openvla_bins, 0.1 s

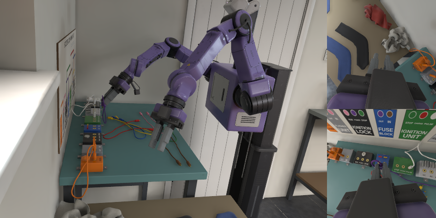R -265 -37 1233, -64 75 -15, -55 -32 77, 10. L -19 110 812, -37 91 -20, -85 -24 47, 20. Base. Camera 1349, 11 -95 -31

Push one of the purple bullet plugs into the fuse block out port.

124 140 126 128 125 127 1 128 128 128 128 128 128 55 128 128 128
